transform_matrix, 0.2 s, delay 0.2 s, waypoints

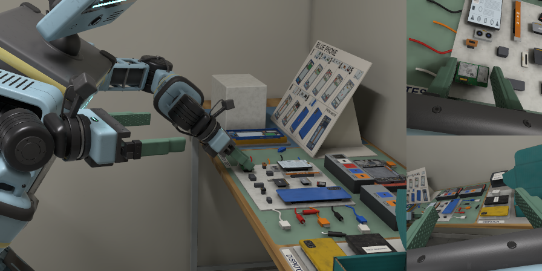R 373 -396 297, 85 53 -7, 52 -85 -8, 110. L 533 271 29, 74 17 -65, 22 -98 0, 49. Base. Camera 471 -1390 585, -3 96 -28, 100 3 1
right matrix: 0.103 0.519 0.848 0.373 -0.035 -0.850 0.525 -0.396 0.994 -0.084 -0.070 0.297; gripper: 0.110
left matrix: 0.638 0.222 0.737 0.533 0.143 -0.975 0.170 0.271 0.756 -0.003 -0.654 0.029; gripper: 0.049
base: 0.000 0.000 0.000

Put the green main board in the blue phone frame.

left matrix: 0.644 0.228 0.730 0.533 0.150 -0.974 0.172 0.271 0.750 -0.001 -0.661 0.029; gripper: 0.038
